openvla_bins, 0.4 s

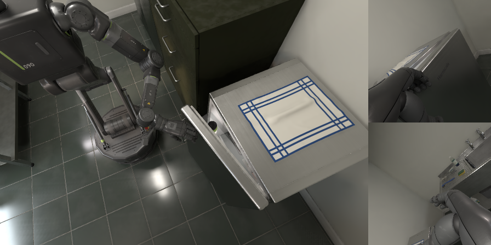R -533 -27 296, 98 -20 7, 21 91 -36, 96, tips 15 -12 123, 21 106 124, 4 106 125, -13 107 122, -28 104 102. L 12 83 823, 47 50 73, -86 5 52, 65, tips 15 -7 124, 21 -86 125, 4 -87 126, -12 -86 122, -27 -85 110. Camera 1587, -8 -41 -91

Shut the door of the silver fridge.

128 128 128 128 128 128 255 128 128 128 128 128 128 128 128 128 128 128 128 128 128 128 157 105 136 133 128 115 173 128 128 128 128 128 128 128 128 128 128 128 128 128 125 127
